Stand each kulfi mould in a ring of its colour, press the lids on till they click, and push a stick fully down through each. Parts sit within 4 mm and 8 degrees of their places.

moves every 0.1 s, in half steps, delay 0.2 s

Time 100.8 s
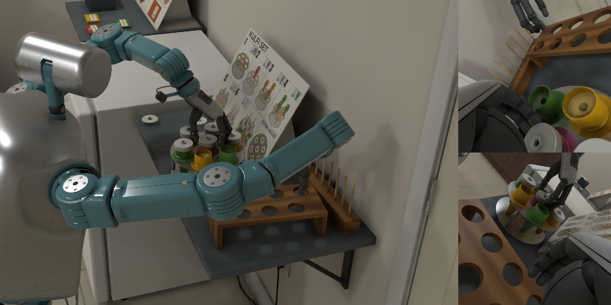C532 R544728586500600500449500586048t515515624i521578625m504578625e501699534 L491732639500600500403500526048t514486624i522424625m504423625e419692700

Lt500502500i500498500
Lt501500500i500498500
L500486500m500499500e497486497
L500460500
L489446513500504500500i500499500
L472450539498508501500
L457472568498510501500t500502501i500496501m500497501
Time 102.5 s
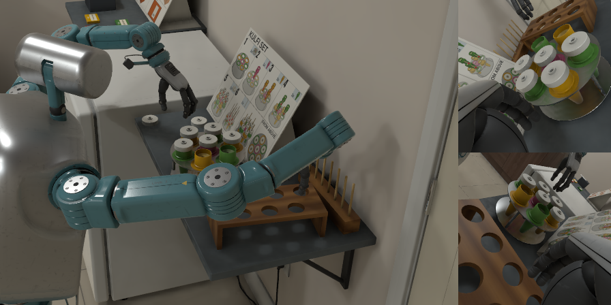C532 R544728586500600500449500586048t515515624i521578625m504578625e501700534 L465731678500600500412500548059t515490625i522416626m504416626e382703722

L445540584501514502500
L444544582501514502500
L447552579501514502500
L458554566502512499500
L472552541502508499500
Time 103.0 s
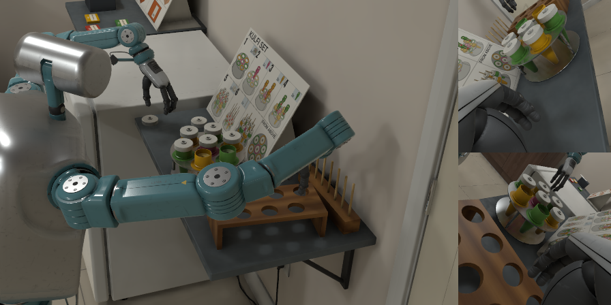C532 R544728586500600500449500586048t515515624i521578625m504578625e501699534 L450741701500600499419501558059t515490625i522416626m504416626e363710723

L485538521
L496518507
L501504502501500502500
hold
hold
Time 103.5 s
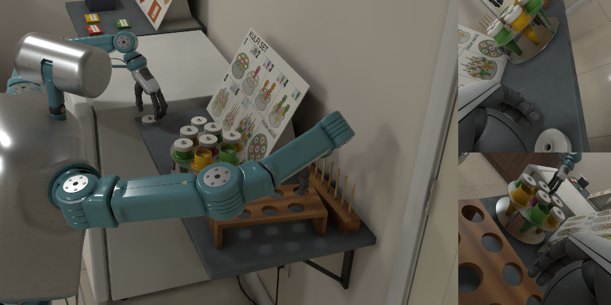C532 R544728586500600500449500586048t515515624i521578625m504578625e501699534 L443752711501600500423501563059t515490625i522416626m504416626e356714723

L500510500
L499520498
L500524500
L500522500t501499500i499502500m501503500
L500518500t501497500i499504500m501506500
